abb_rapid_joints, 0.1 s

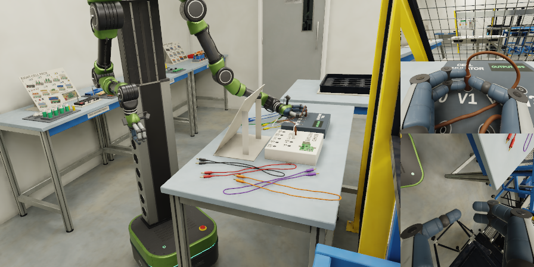R joints 0 -43 136 0 -99 0, 258 -220 963, 55 0 -84, 84 0 55, 18, tips 0 -19 130, 12 17 131, -12 17 131. L joints 72 16 46 87 -75 -28, 439 692 936, 83 55 -11, 54 -83 -12, 3, tips 0 10 126, 12 -10 131, -12 -9 130. Torso joints 769. Base. Camera 1527 -695 1505, -79 50 -36, 55 83 -7
T_ROB_R: MoveAbsJ [0.1,-43.1,135.5,0.1,-99.4,0.0], vmax, fine, tool0;
T_ROB_R: g_MoveTo 18.5;
T_ROB_R: Set_thumb [0.0,-18.5,129.6];
T_ROB_R: Set_index [11.5,17.1,130.5];
T_ROB_R: Set_middle [-11.5,17.1,130.5];
T_ROB_L: MoveAbsJ [71.5,16.5,45.6,87.4,-75.1,-28.2], vmax, fine, tool0;
T_ROB_L: g_MoveTo 2.7;
T_ROB_L: Set_thumb [0.0,10.2,126.4];
T_ROB_L: Set_index [11.5,-10.0,130.5];
T_ROB_L: Set_middle [-11.5,-9.1,130.3];
Set_torso [769.0];
Set_base [0.0,0.0,0.0];

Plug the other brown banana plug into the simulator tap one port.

T_ROB_R: MoveAbsJ [-0.1,-43.1,135.5,0.1,-99.3,0.1], vmax, fine, tool0;
T_ROB_R: g_MoveTo 18.9;
T_ROB_R: Set_thumb [0.0,-18.8,129.7];
T_ROB_R: Set_index [11.5,17.2,130.9];
T_ROB_R: Set_middle [-11.5,17.2,130.9];
T_ROB_L: MoveAbsJ [71.6,16.5,45.3,87.5,-75.2,-28.6], vmax, fine, tool0;
T_ROB_L: g_MoveTo 13.7;
T_ROB_L: Set_thumb [0.0,17.8,128.9];
T_ROB_L: Set_index [11.5,-16.6,130.0];
T_ROB_L: Set_middle [-11.5,-16.7,129.8];
Set_base [0.0,-0.1,0.0];
